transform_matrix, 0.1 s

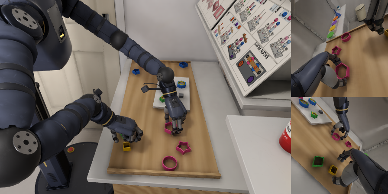R 327 -249 64, 0 0 -100, 100 2 0, 57, tips 15 11 124, 23 83 125, 6 83 126, -9 40 66, -21 39 60. L 522 -176 29, 0 0 -100, -29 96 0, 49, tips 15 -13 124, 24 -77 125, 7 -77 125, -10 -40 66, -22 -39 60. Base. Camera 336 -756 660, 10 78 -62, 99 -13 0
right matrix: -0.023 1.000 0.001 0.327 1.000 0.023 0.001 -0.249 0.001 0.001 -1.000 0.064; gripper: 0.057; thumb: 0.015 0.011 0.124; index: 0.023 0.083 0.125; middle: 0.006 0.083 0.126; ring: -0.009 0.040 0.066; little: -0.021 0.039 0.060
left matrix: -0.958 -0.287 0.001 0.522 -0.287 0.958 -0.001 -0.176 -0.001 -0.001 -1.000 0.029; gripper: 0.049; thumb: 0.015 -0.013 0.124; index: 0.024 -0.077 0.125; middle: 0.007 -0.077 0.125; ring: -0.010 -0.040 0.066; little: -0.022 -0.039 0.060
base: 0.000 0.000 0.000

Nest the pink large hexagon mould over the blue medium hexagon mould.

right middle: 0.006 0.084 0.126; ring: -0.010 0.041 0.065
left matrix: -0.957 -0.292 0.001 0.523 -0.292 0.957 -0.001 -0.176 -0.001 -0.002 -1.000 0.045; gripper: 0.032; thumb: 0.016 -0.026 0.123; index: 0.023 -0.072 0.124; middle: 0.006 -0.073 0.124; ring: -0.010 -0.040 0.063; little: -0.021 -0.039 0.058
base: 0.000 0.000 0.001
